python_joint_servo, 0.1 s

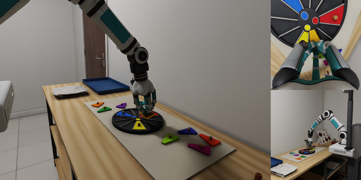R joints 5 37 98 -5 35 60, 663 -63 86, 18 -7 -98, 48 -87 15, 8, tips 0 -12 147, 12 -4 148, 7 10 147, -7 9 147, -11 -4 148. Torso joints 680. Base. Camera 244 -625 386, 52 81 -28, 85 -53 3
arm.servo_j([0.083, 0.638, 1.705, -0.089, 0.613, 1.042])
arm.gripper.move(0.008)
arm.move_thumb(0.000, -0.012, 0.147)
arm.move_index(0.012, -0.004, 0.148)
arm.move_middle(0.007, 0.010, 0.147)
arm.move_ring(-0.007, 0.009, 0.147)
arm.move_little(-0.011, -0.004, 0.148)
torso.move(0.680)
base.move(0.000, 0.000, 0.000)

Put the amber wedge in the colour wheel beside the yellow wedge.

arm.servo_j([0.116, 0.732, 1.565, -0.083, 0.792, 1.084])
arm.gripper.move(0.000)
arm.move_thumb(0.000, -0.006, 0.144)
arm.move_index(0.002, -0.001, 0.142)
arm.move_middle(0.002, 0.004, 0.143)
arm.move_ring(0.000, 0.000, 0.141)
arm.move_little(-0.001, 0.000, 0.142)
